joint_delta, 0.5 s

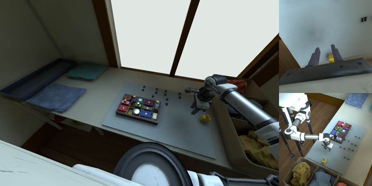R joints 86 98 -90 112 -82 86 -62, 641 -223 120, 0 1 -100, 100 -3 0, 38. Torso joints 611. Base. Camera 247 20 622, 65 18 -74, 26 -97 0

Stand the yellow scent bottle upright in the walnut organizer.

R526489487362491508328500
